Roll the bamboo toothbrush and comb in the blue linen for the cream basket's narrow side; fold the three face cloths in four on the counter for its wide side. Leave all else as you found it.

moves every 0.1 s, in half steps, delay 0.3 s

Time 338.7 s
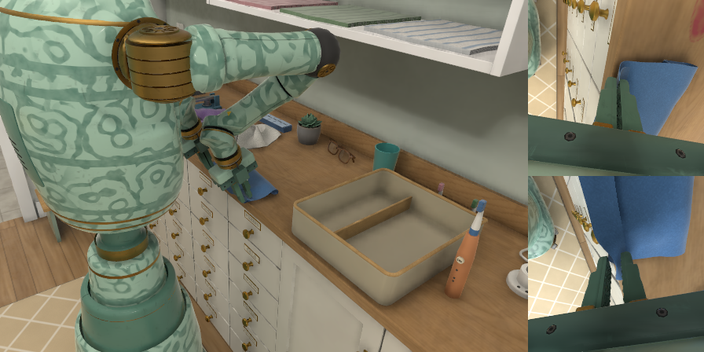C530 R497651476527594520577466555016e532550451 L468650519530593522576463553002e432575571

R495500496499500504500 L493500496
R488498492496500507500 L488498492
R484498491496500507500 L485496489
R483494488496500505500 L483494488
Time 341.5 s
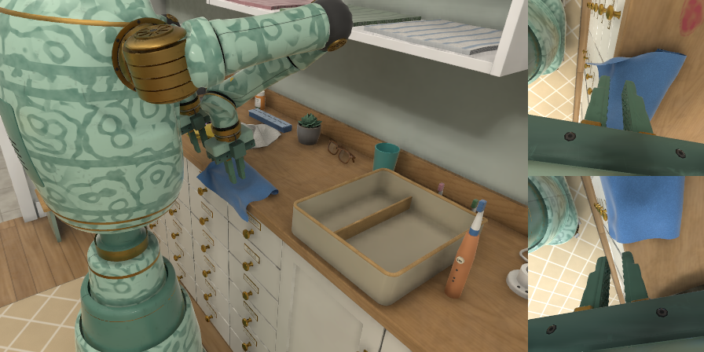C530 R492634473516598511580481557016e535536445 L464634516520597515580475555016e433564574

hold
R503500511499500502506 L502496513496500501505
R505498525497502503515 L504490527492500499512
R504496533496502505500 L505486535490500499500
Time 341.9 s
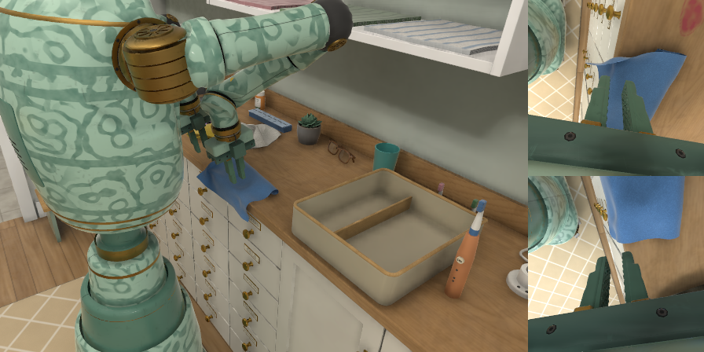C530 R492634473516598511580481557016e535536445 L464634516520597515580475555016e433564574

R505496537498502506511 L504486539487500500508
R507498542498504506500 L506488546485500501500
R508500547496504505512 L506492552483500501510
R507502555496502507500 L508496559480500498500
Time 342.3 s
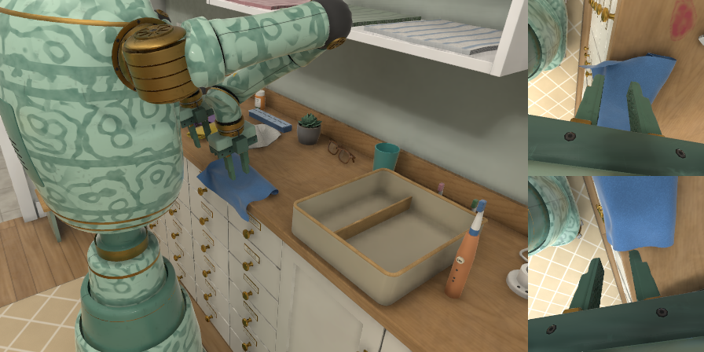C530 R493633479513599509581485556042e535535446 L465631523520598507580480557036e421560580

R507504557496504507509 L507500563478502497508
R507510557496504507500 L506506565477502495500
R507516555496504507507 L507510563477502495507
R507520551498504508500 L506514559478504495500
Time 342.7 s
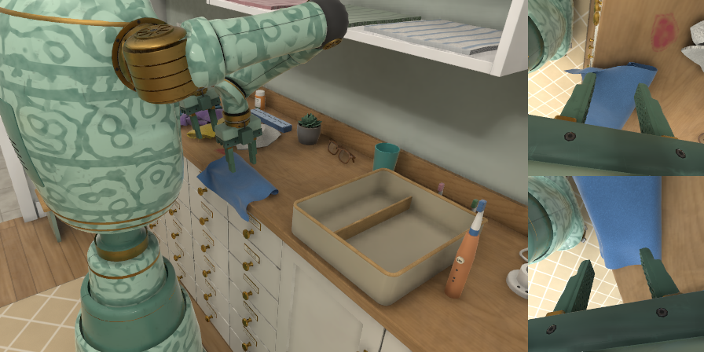C530 R495633489509599506583489555063e534535448 L467629533520598495580487559054e408558584

R506524546498504506506 L506518554480504496505
R504526539498502506500 L503518549485502495500
R503526535499502504504 L501518542487502496504
R503524530499502504500 L501520536488502498500
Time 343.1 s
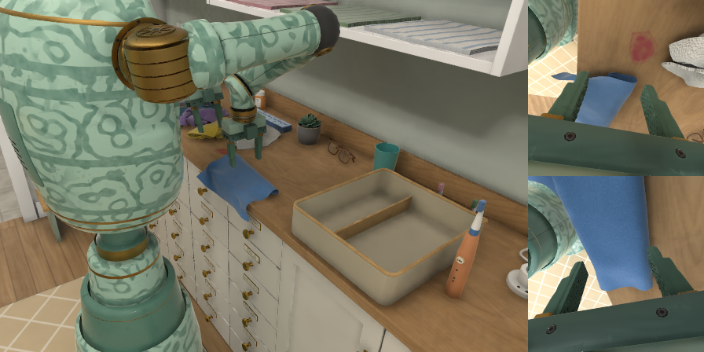C530 R497637502503600502586496552076e530541454 L468632548523594476581496559066e392557584

R503520522499502504500 L501518530490500497500
R502512513 L501512517494500498500
R501506504
hold
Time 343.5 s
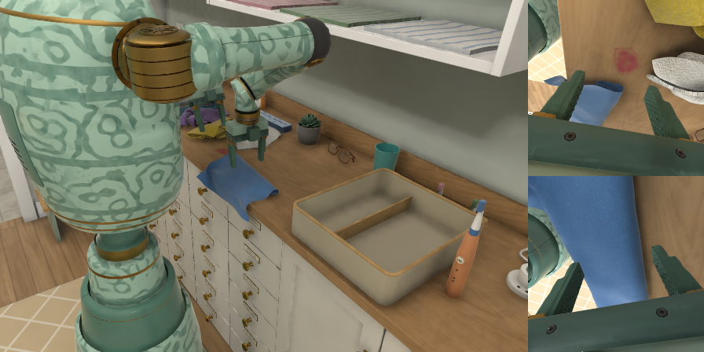C530 R498642509500600500586500551080e528547457 L469636556525591467581499558070e389559584

R501502498
hold
hold
R500504500
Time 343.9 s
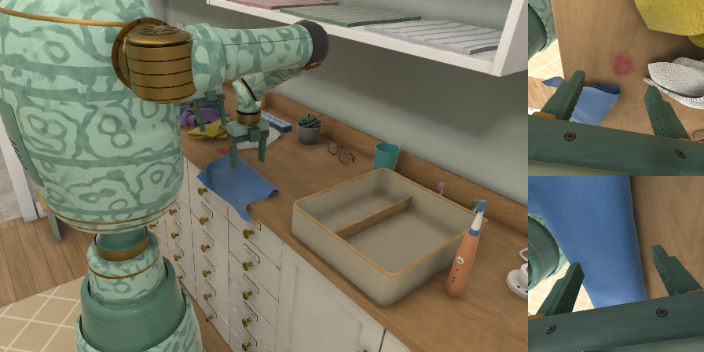C530 R498643509500600500586500550080e528548458 L469636557525591466581500558070e389559584

R500508500
R498512499
R499514497
R501514498
R500514500
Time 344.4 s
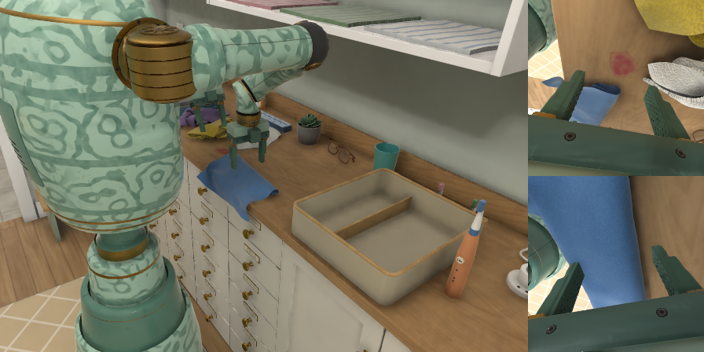C530 R498644509500600500586500550080e528549458 L469636557525591466581500558070e389559584

R498514499
R498512499
R500512500
R500512500
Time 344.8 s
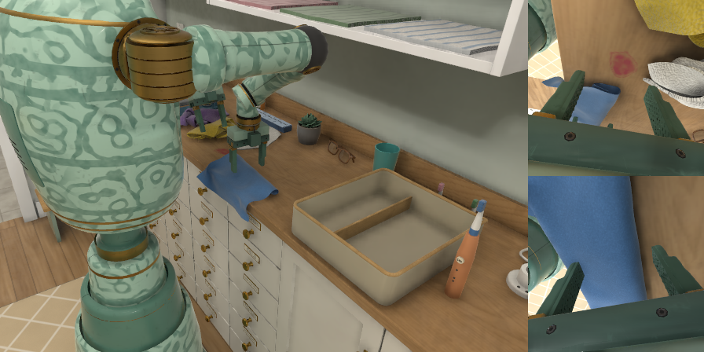C530 R498646509500600500586500550080e527550458 L469636557525591466581500558070e389559584

R498512499
R498514499
R500514500
R500514500
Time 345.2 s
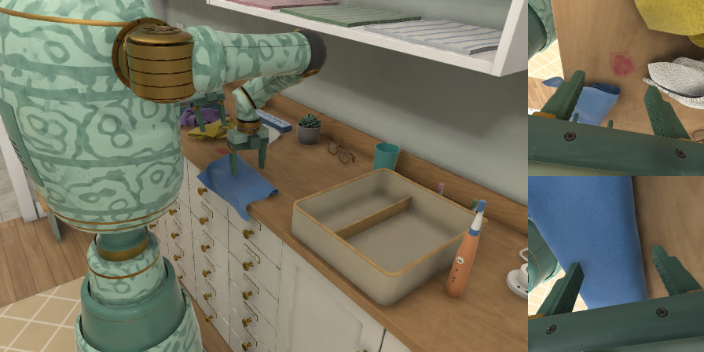C530 R498649509500600500586500550080e527552458 L469636557525591466581500558070e389559584

R501514498
R501512498
R500512500
R498512499
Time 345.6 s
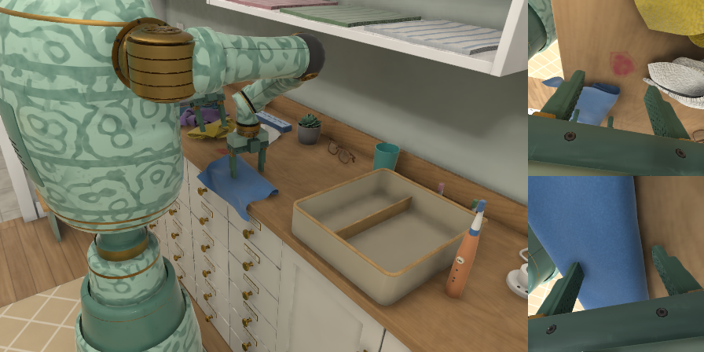C530 R498652509500600500586500551080e526554459 L469636557525591466581500558070e389559584

hold
hold
hold
hold
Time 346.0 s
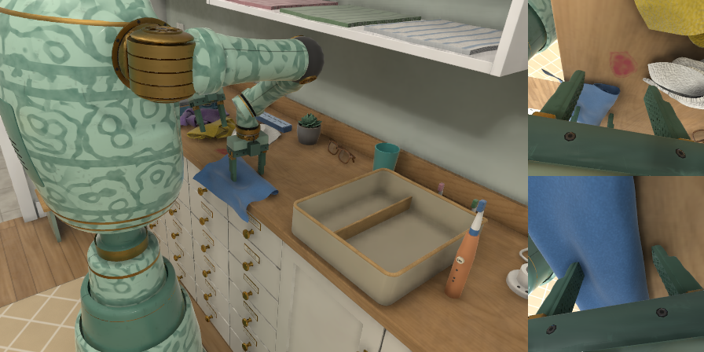C530 R498654509500600500586500550080e526556459 L469636557525591466581500558070e389559584

hold
hold
hold
hold
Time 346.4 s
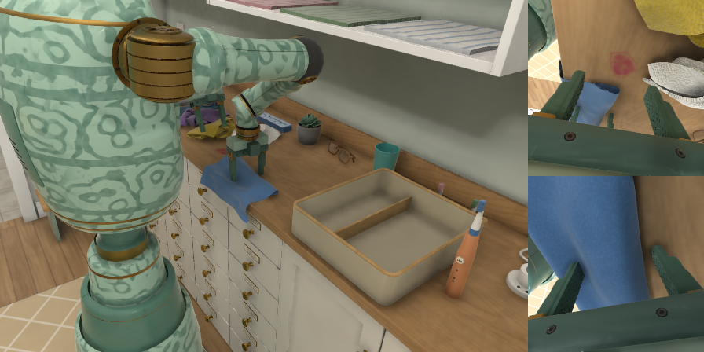C530 R498653509500600500586500550080e526556459 L469636557525591466581500558070e389559584

hold
hold
hold
hold
